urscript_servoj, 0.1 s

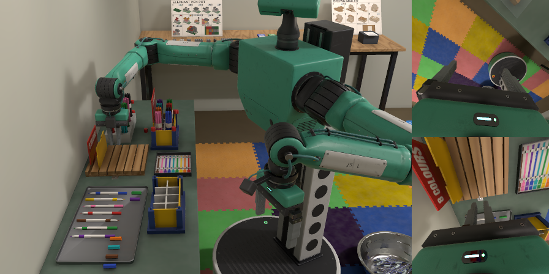R joints 89 43 -93 97 -91 87 -13, 615 -225 136, 0 0 -100, -92 40 0, 16. L joints 131 89 -118 113 96 -101 25, 436 516 250, 0 0 -100, 0 -100 0, 110. Torso joints 586. Base. Camera 880 1067 850, -39 -79 -48, -90 44 0
servoj([1.5523, 0.7586, -1.6155, 1.6881, -1.5954, 1.5105, -0.2288]) # right
rq_move(218) # right
servoj([2.2882, 1.5496, -2.0611, 1.9775, 1.6756, -1.7708, 0.4338]) # left
rq_move(0) # left
set_torso([0.586])
set_base([0.000, 0.000, 0.0000])

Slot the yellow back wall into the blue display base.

servoj([1.5471, 0.8129, -1.6093, 1.6204, -1.5969, 1.5117, -0.3502]) # right
set_base([0.000, 0.000, 0.0002])
